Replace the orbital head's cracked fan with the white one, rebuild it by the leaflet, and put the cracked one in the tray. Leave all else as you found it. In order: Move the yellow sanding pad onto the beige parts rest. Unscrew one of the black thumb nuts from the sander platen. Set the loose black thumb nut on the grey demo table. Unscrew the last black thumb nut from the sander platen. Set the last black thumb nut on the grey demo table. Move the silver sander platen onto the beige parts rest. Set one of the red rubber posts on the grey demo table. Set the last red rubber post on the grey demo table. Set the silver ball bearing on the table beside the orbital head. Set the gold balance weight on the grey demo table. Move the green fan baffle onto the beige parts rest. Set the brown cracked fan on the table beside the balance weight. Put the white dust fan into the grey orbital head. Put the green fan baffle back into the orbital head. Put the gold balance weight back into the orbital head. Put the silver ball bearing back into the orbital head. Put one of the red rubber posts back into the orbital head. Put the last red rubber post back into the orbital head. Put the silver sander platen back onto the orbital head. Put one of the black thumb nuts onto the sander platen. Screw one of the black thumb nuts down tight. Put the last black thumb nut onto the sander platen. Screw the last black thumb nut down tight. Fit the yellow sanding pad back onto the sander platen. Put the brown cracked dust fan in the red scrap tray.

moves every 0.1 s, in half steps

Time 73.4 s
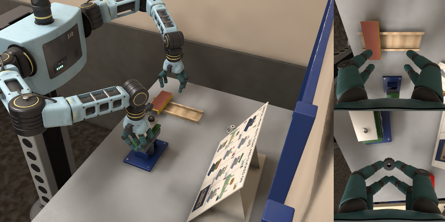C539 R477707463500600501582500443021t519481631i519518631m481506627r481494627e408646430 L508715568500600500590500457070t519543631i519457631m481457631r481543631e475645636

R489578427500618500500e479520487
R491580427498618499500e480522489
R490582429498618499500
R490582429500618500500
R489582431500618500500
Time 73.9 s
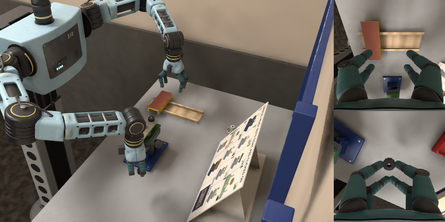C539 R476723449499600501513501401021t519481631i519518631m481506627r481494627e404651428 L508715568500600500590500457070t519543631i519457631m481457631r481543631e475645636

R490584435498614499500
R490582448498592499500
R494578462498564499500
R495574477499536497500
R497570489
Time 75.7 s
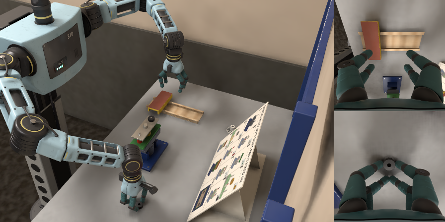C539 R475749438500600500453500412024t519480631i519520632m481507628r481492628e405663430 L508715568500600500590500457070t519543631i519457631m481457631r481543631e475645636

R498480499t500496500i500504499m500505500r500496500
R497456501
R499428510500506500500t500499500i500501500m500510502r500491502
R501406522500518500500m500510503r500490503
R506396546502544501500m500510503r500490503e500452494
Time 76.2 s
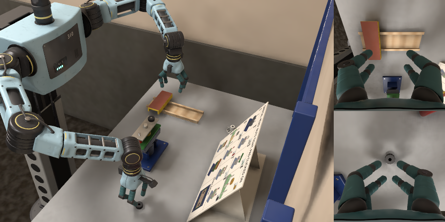C539 R475739439501600500450501413031t519476631i519523631m481516629r481484629e403658428 L508715568500600500590500457070t519543631i519457631m481457631r481543631e475645636

R509392566501572503500m500507502r500493502e510452501
R513392582501590503500e523452508 Le503506497
R515394594499600502500e531454515
R515398600499604502500m500502500r500498500e534456520
R516402604501606503500e542458527
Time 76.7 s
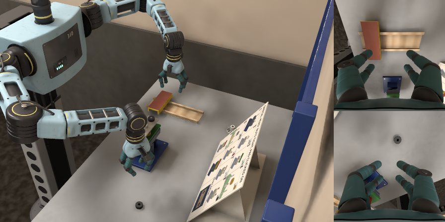C539 R478718454501600500411501455030t519476631i519523631m481522631r481478631e406649429 L508715568500600500590500457070t519543631i519457631m481457631r481543631e475646636

R515418606501610503500i500501500
R515434608502612501500
R516458609502614501500
R516476609502616501500
R516488609502618501500
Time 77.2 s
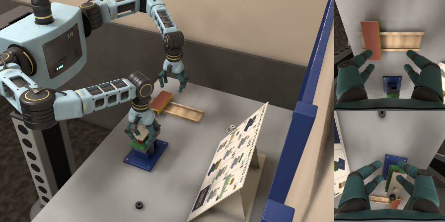C539 R481705476500600500405500531031t519476631i519524631m481524631r481476631e416643436 L508715568500600500590500457070t519543631i519457631m481457631r481543631e475646636

R516496611500618500500
R516498611500618500500
R515500613502618501500e555490569
R516502609502620501500
R515504602502616501500
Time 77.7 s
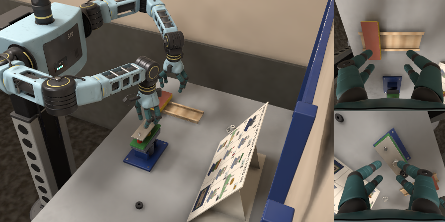C539 R485704499500600500459500591031t519476631i519524631m481524631r481476631e427642449 L508715568500600500590500457070t519543631i519457631m481457631r481543631e475646636

R512508584501594498500
R506514563501566498500
R503512537501536498500
hold
hold
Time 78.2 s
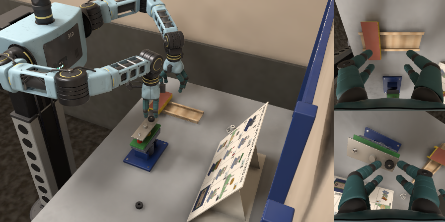C539 R487706511500600500503500600031t519476631i519524631m481524631r481476631e432642458 L508715568500600500590500457070t519543631i519457631m481457631r481543631e475646636

hold
hold
R496512499500536500500t500505500i500495500m500495500r500504500
R496522499500568500500
R496534499500578500500i500495500r500504500
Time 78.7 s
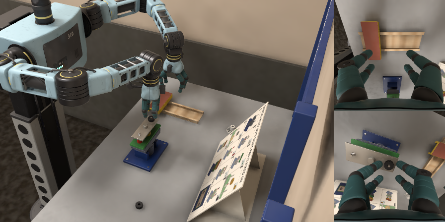C539 R487707511500600500518500598025t519480631i519521631m481521631r481479631e432642458 L508715568500600500590500457070t519543631i519457631m481457631r481543631e475646636

R496536499501562498500t500504500i500495500m500495500r500504500
R496534499501538498500t500501500i500499500m500499500r500501500
R496528499t500504499i500494499m500494499r500506499
R496518499t500501500i500498500m500499500r500503500
Rt500504499i500494498m500495498r500505498
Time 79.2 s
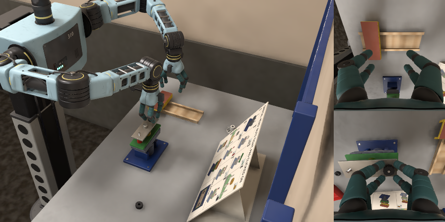C539 R487713511500600500545500589015t519484631i519516631m481516631r481484630e433645458 L508715568500600500590500457070t519543631i519457631m481457631r481543631e475646636

Rt500499500i500501500m500501500r500499500
Rt500500501m500501501r500500501
Ri500502501r500499501
Rm500501501
Rt500506499i500496500m500495500r500504500
Rt500506499i500496500
Rt500506500i500495500m500495500r500504500
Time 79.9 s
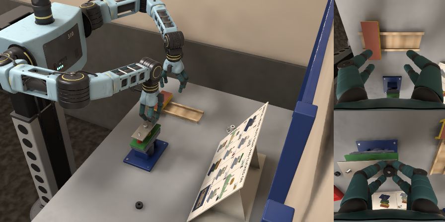C539 R487713511500600500545500589009t519488631i519514631m481513631r481486631e432645458 L508715568500600500590500457070t519543631i519457631m481457631r481543631e475646636

Rt500504500i500496500m500495500r500504500
Rt499504500i500496500m500495500r500504500
Rt499505500i500496500m500495500r500504500
Ri500496500m500495500r500504500
Ri500496500m500496500r500504500
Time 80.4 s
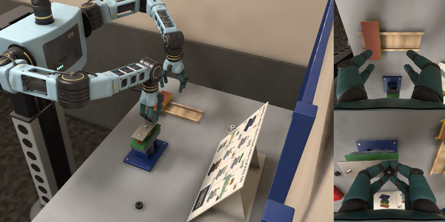C539 R487713511500600500545500589000t518493632i519508631m481507631r481491631e432645458 L508715568500600500590500457070t519543631i519457631m481457631r481543631e475646636

Ri500496500r500504500
Rt500505498i500494498m500494497r500505498
Rt500510496i500488495m500487494r500512495
Rt500513493i500484491m500482490r500517491
R498502499500476500500t500513494m500483491
R498500499500432500500
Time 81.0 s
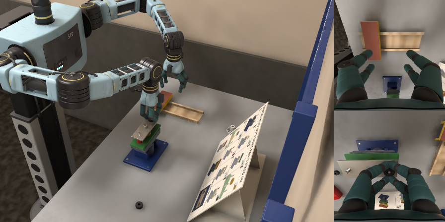C539 R487714511500600500539500592000t519497630i519504630m481502630r481496630e432645458 L508715568500600500590500457070t519543631i519457631m481457631r481543631e475646636

R497500501500390500500t500510495r500513493
R497500501500364500500m500487493
R498500499500354500500t499507496i500487494m500489494r500513493
R498500499500352500500t499508496i500486493m500487493r500516492
R498500499500352500500
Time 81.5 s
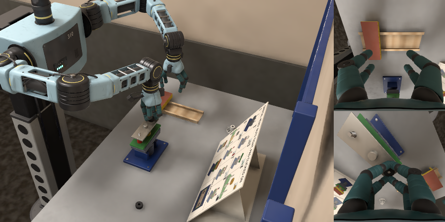C539 R487714511500600500449500586000t519499630i519505630m481501629r481494631e432646458 L508715568500600500590500457070t519543631i519457631m481457631r481543631e475646636

R498500499500350500500
R498500499500350500500
R498500499501350498500
R498500499501352498500i500485492
R498500499501352498500
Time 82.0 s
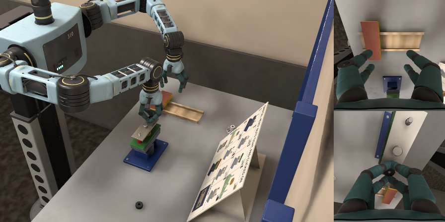C539 R487713511500600501400500500000t519499630i519506631m481501630r481494631e432648458 L508715568500600500590500457070t519543631i519457631m481457631r481543631e475646636

R497500501500350500500
R497500501500350500500
R497500501500350500500
R497500501501350498500
R497500501501350498500
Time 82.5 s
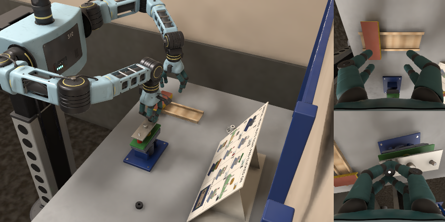C539 R487713511499600500450500413000t519500629i519507631m481501630r481495631e433648458 L508715568500600500590500457070t519543631i519457631m481457631r481543631e475646636

R498500499501350498500
R498500499500352500500
R498500499500352500500
R498500499500352500500
R498500499500350500500
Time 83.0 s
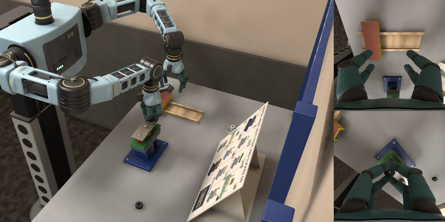C539 R487713511500600500549500413000t519500629i519507631m481501630r481494631e432649458 L508715568500600500590500457070t519543631i519457631m481457631r481543631e475646636

R498500499502350501500
R497500501502350501500
R497500501503350499500
R497500501501350498500
R497500501501350498500
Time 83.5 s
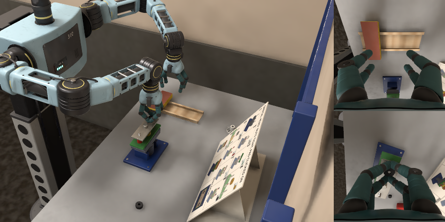C539 R487713511500600500600500499000t519499630i519506631m481501629r481493631e432650457 L508715568500600500590500457070t519543631i519457631m481457631r481543631e475646636

R497500501500350500500
R497500501500376500500
R497500501500420500500
hold
hold
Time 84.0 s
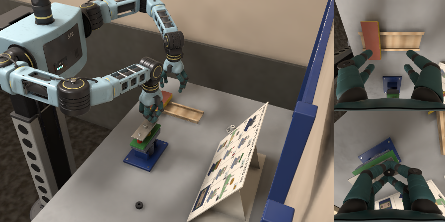C539 R487713511500600500580500560000t519499630i519506630m481501629r481493631e432650458 L508715568500600500590500457070t519543631i519457631m481457631r481543631e475646636

hold
hold
R496500501500546500500m500489494e503490503
R496500501500592500500t500503497i500491495m500495496r500511494
R496500501500630500500t500494500i500501499m500505500r500500498
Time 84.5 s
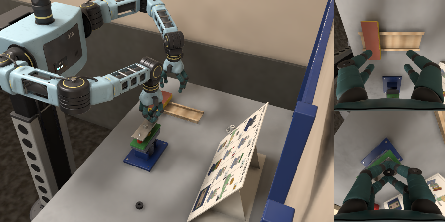C539 R487713511500600500593500536000t519497630i519504629m481501629r481495630e432649458 L508715568500600500590500457070t519543631i519457631m481457631r481543631e475646636

R496500501500644500500t500489501i500509501m500512501r500492500
R496500501500648500500t499488502i500512502m500514502r500489502
R496500501500650500500t499489501i500512502m500513502r500489502
R496502499500650500500t500495500i500506501r500491501
R497502497500650500500t500499500i500502500m500502500r500496500
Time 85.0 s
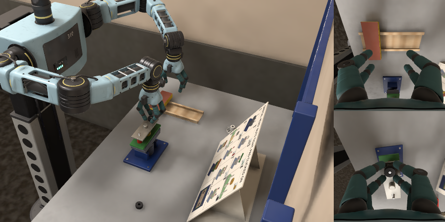C539 R487713511500600500579500439015t519484631i519516631m481516631r481484631e433649458 L508715568500600500590500457070t519543631i519457631m481457631r481543631e475646636

R497502497500650500500i500499500m500499500r500501500
R497502497500650500500r500502500
R496500499500648500500t500501500
R498500499500648500500
R498500499500648500500
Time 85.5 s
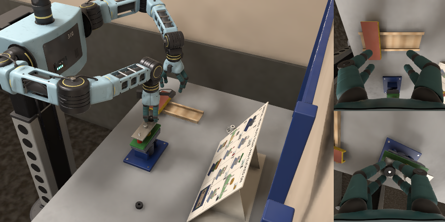C539 R487713511500600500487500401013t519485631i519514631m481515631r481485631e432649458 L508715568500600500590500457070t519543631i519457631m481457631r481543631e475646636

R498502499500648500500
R496502499500650500500
R496502499500650500500e501492503
R496500499500650500500
R498500499499648502500
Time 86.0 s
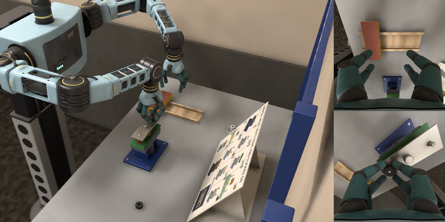C539 R487713511500600501408500461013t519485631i519514631m481515631r481485631e432648458 L508715568500600500590500457070t519543631i519457631m481457631r481543631e475646636

R498500499499648502500
R498502499499648502500
R496502499500648500500
R496502499500648500500
R496502499500650500500
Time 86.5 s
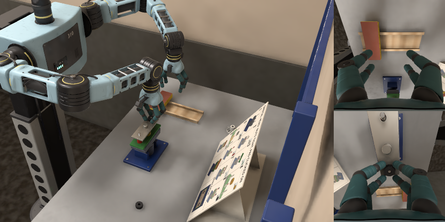C539 R487713511500600501420500560013t519485631i519514631m481515631r481485631e432647458 L508715568500600500590500457070t519543631i519457631m481457631r481543631e475646636

R496500499500650500500
R496500501500650500500e503490505
R496500501500648500500
R498500499500648500500
R498502499500640500500
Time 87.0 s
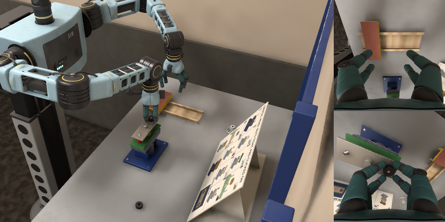C539 R487713511500600500511500599013t519485631i519514631m481515631r481485631e432646458 L508715568500600500590500457070t519543631i519457631m481457631r481543631e475646636

R496502499502602501500
R496502499502558501500
hold
hold
R496500499500502500500
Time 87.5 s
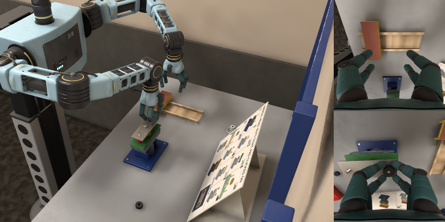C539 R487713511500600501545499590013t519485631i519514631m481515631r481485631e432645458 L508715568500600500590500457070t519543631i519457631m481457631r481543631e475646636

hold
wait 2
R499502497500494500500t500505500i500495500m500495500r500505500
R499502497500486500500
R497502497500478500500t500505500i500495500m500495500r500505500
R496500499500466500500t500505500i500495500m500495500r500505500
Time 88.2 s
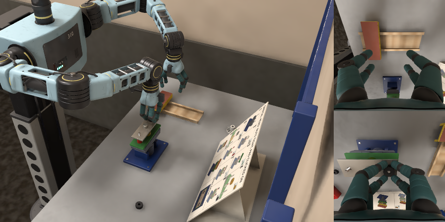C539 R487713511500600500539500592004t519490631i519510631m481511631r481489631e432645458 L508715568500600500590500457070t519543631i519457631m481457631r481543631e475646636

R496500499500432500500t500505500i500495500m500495500r500505500
R498502499500398500500t500505500i500495500m500495500r500505500
R498502499500372500500t500502499i500497499m500497499r500503499
R498502499501362498500t500506497i500490495m500491496r500510495
R498500499501356498500t500510495i500483492m500484492r500516492
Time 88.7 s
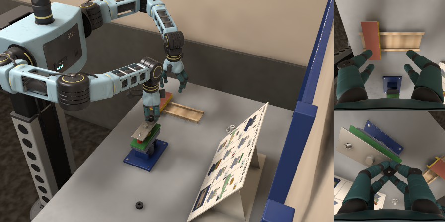C539 R487713511499600500474499596000t519494631i519507631m481506631r481493631e432646458 L508715568500600500590500457070t519543631i519457631m481457631r481543631e475646636

R498500499501356498500t500511495i500482491m500483492r500517492
R498500499500354500500m500484492r500517492
R498500499500356500500
R498500499500356500500
R496500499500356500500
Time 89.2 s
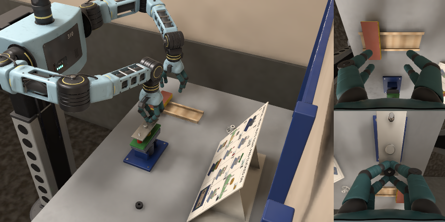C539 R487713511499600500404499529000t519495630i519506631m481505631r481494631e433648458 L508715568500600500590500457070t519543631i519457631m481457631r481543631e475646636

R496500499501354498500
R498500499501354498500
R498500499501354498500
R498500499501356498500
R498500499500356500500
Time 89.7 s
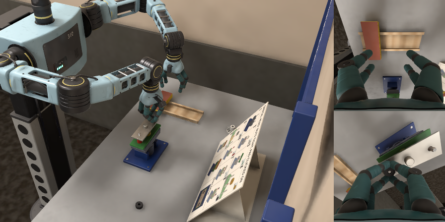C539 R487713511500600500425500434000t519496630i519506631m481505631r481494631e432648458 L508715568500600500590500457070t519543631i519457631m481457631r481543631e475646636

R498500499500356500500
R498500499500354500500
R496500499501354498500
R496500499501354498500
R498500499500356500500
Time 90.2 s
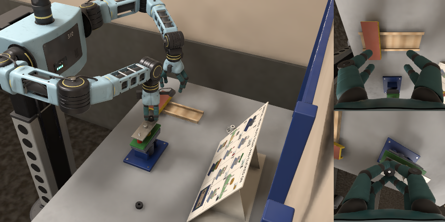C539 R487713511500600500516500401000t519496630i519506631m481505631r481494631e432649458 L508715568500600500590500457070t519543631i519457631m481457631r481543631e475646636

R498500499500356500500
R498500499500356500500
R498500499500354500500
R498500499500354500500
R498500499500354500500
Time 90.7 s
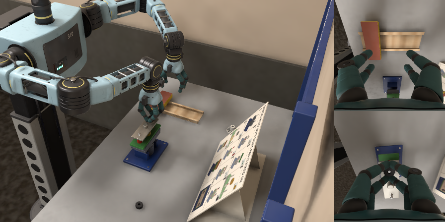C539 R487713511500600500592500461000t519495630i519506631m481505631r481494631e432649458 L508715568500600500590500457070t519543631i519457631m481457631r481543631e475646636

R498500499500356500500
R498500499502356501500
R498500499500362500500e500494500
R496500499500400500500
R496500499500442500500
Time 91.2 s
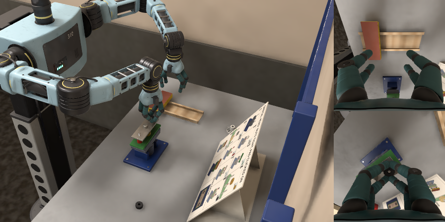C539 R487713511500600500585500552000t519495630i519506631m481505631r481494631e432649457 L508715568500600500590500457070t519543631i519457631m481457631r481543631e475646636

hold
hold
Rt500507497i500488494m500490495r500512494
hold
R498500499500526500500t500505498i500489495m500491496r500510495
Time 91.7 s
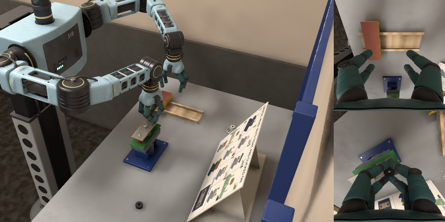C539 R487713511500600500579500561000t519495631i519507631m481505631r481494631e432649457 L508715568500600500590500457070t519543631i519457631m481457631r481543631e475646636

R498502499500570500500t499499499i500497498m500498498r500503498
R498502499500612500500t499493500i500505499m500506500r500495499
R496502499500636500500t500490501i500510501m500509500r500492500
R496500499500644500500t500490501i500512501
R496500499501648498500i500510501r500493501
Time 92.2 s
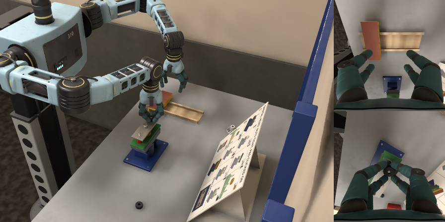C539 R487713511500600500600500496009t519487631i519512631m481512631r481488631e432649458 L508715568500600500590500457070t519543631i519457631m481457631r481543631e475646636

R496500499501648498500t500498500i500503500
R496502499500648500500t500501500r500499500
R496502499500648500500i500498500
R498502499500650500500
R498500499500650500500
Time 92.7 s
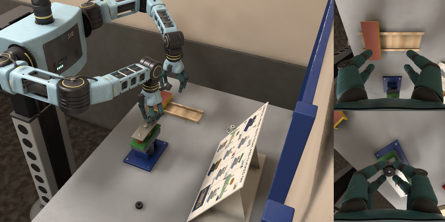C539 R487713511500600500547500412014t519485631i519515631m481515631r481485631e432649458 L508715568500600500590500457070t519543631i519457631m481457631r481543631e475646636

R498500499500650500500e499490504
R496500499500648500500
R496502499500648500500
R496502501500648500500
R498500499500650500500
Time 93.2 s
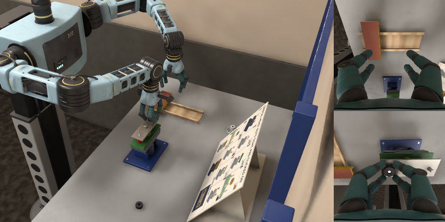C539 R487713511500600500448500415013t519485631i519515631m481515631r481485631e432648458 L508715568500600500590500457070t519543631i519457631m481457631r481543631e475645636

R498500499498650499500
R498500499498650499500
R496502499500648500500
R496502499500648500500
R496502499500648500500
